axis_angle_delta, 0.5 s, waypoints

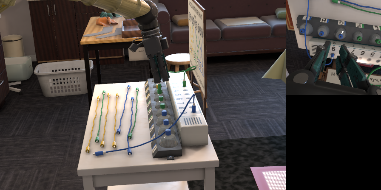R 871 -348 1022, 16 -11 -98, 46 89 -2, 25. Base. Camera 303 -1841 1515, 30 90 -33, 94 -33 -6

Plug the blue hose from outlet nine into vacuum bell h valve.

position: -19.2 -2.0 -0.1; rotation: 0.31 0.91 0.26 35.0; gripper: 4.4
